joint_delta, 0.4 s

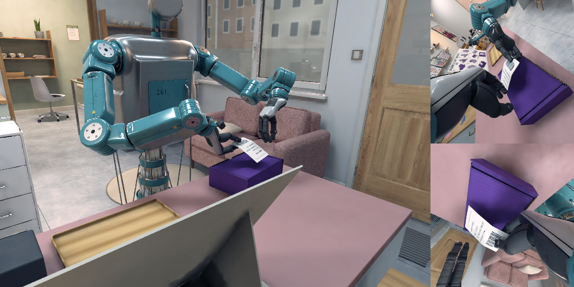R joints 40 25 -40 102 74 -71 155, 481 6 940, 25 97 -6, -21 0 -98, 0, tips 16 42 123, 21 51 124, 4 51 125. L joints 63 24 -44 83 75 -80 -52, 555 96 950, 17 1 -98, -2 100 0, 23, tips 16 -28 124, 21 -67 125, 4 -65 125. Torso joints 306. Base. Camera 1009 -732 1223, -62 72 -31, 76 65 2

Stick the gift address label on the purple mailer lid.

R511476495440518478528500t505537478i497476485m501486492 L516412465431452535516490t500493499i500507500m500505500 B500500500
